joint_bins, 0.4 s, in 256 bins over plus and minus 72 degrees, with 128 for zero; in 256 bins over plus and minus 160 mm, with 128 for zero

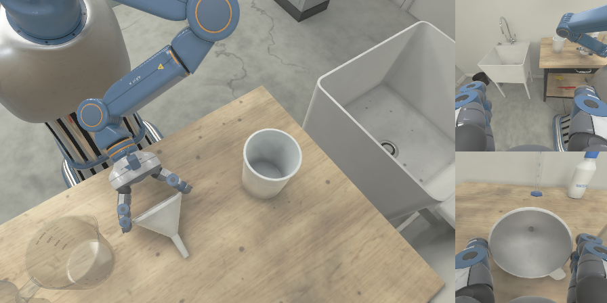R joints 37 87 -52 137 25 -89 153, 18 -565 60, 1 -92 -38, -100 -1 0, 115, tips 0 -72 116, 15 71 117, -15 71 117. L joints 13 19 -4 118 56 63 -48, 426 113 354, 15 -90 -41, -99 -14 -6, 115, tips 0 72 116, 15 -71 117, -15 -71 117. Torso joints 347. Camera -4 -803 695, 31 36 -88, 82 -57 5

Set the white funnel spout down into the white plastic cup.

128 128 128 128 128 128 128 241 128 132 128 128 123 128 128 123 128 128 128 128 128 128 128 128 255 128 128 128 128 128 128 128 128 128 128
